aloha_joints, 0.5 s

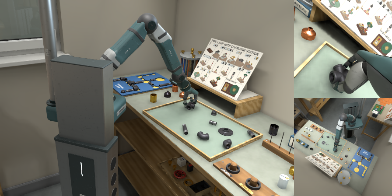R joints 44 39 113 -8 4, 473 -378 30, 3 3 -100, 68 -73 0, 26, tips 15 18 124, 15 74 125, 6 44 67. Torso joints 664. Base. Camera -1030 -584 743, 87 28 -41, 32 -95 3
[0.772, 0.672, 1.965, -0.144, 0.067, 0.27, 0.015, 0.018, 0.124, 0.015, 0.074, 0.125, 0.006, 0.044, 0.067, 0.664, 0.000, 0.000, 0.000]

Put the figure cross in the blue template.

[0.759, 0.573, 1.977, -0.057, 0.063, 0.12, 0.016, 0.037, 0.120, 0.017, 0.055, 0.121, 0.006, 0.044, 0.063, 0.664, 0.000, 0.000, 0.000]
